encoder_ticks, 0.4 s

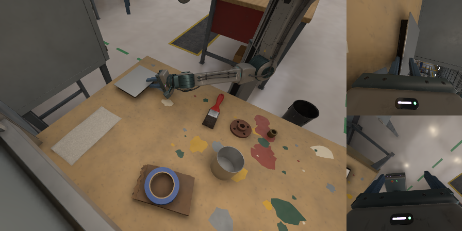R joints 48 0 68 0 -116 0, 725 -240 204, 0 0 -100, 0 -100 0, 110. L joints 6 13 84 65 -41 -150, 652 243 34, 77 -50 -40, 34 -22 92, 26. Torso joints 915. Camera 653 861 596, -12 -57 -81, -98 17 2
2595,2048,2819,2048,732,2048,110,2113,2199,3005,2792,1583,342,26,915

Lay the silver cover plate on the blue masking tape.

2595,2048,2818,2048,733,2048,110,2113,2199,3006,2789,1581,346,0,915
